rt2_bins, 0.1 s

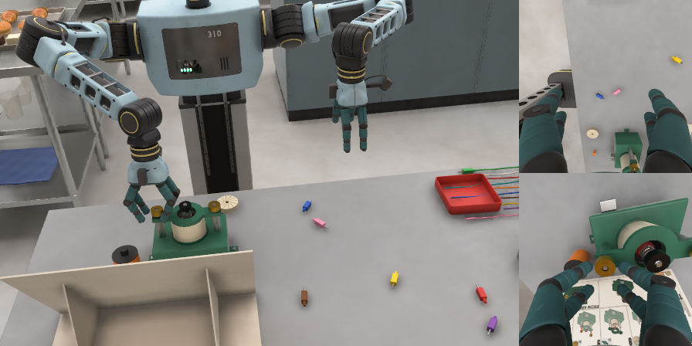R 537 -126 153, 17 -3 -98, 15 99 0, 33, tips 19 -24 131, 19 25 131, -19 24 131, -19 -25 131. L 409 330 236, 0 0 -100, 100 0 0, 112, tips 19 66 131, 19 -66 131, -19 -66 131, -19 66 131. Base. Camera 1477 76 885, -82 3 -57, 8 99 -6

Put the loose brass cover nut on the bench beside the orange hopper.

0 128 128 128 128 128 130 193 128 125 128 128 131 128 128 130 128 128 126 128 128 128 128 128 128 128 0 128 128 128 128 128 128 128 128 128 128 128 128 128 128 128
